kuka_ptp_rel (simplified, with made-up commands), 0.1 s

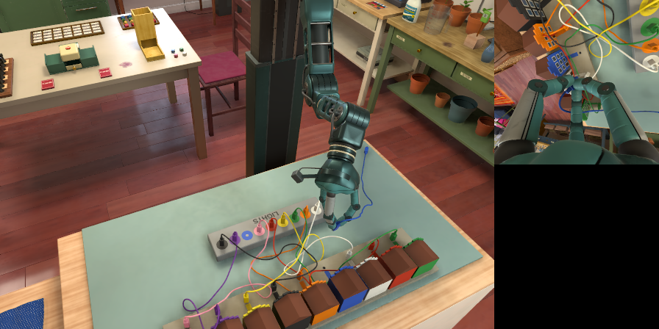R joints 18 35 81 -24 -64 -140, 643 -224 1023, 32 -9 -94, -55 79 -27, 3, tips 0 -13 152, 2 1 150, -12 7 152. Torso joints 765. Base. Camera 1037 -615 1708, -66 28 -70, 39 92 0

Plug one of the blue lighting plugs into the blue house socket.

PTP_REL {A1 0.85, A2 -1.00, A3 -3.65, A4 -0.95, A5 5.79, A6 5.49}
GRIP(0.0)
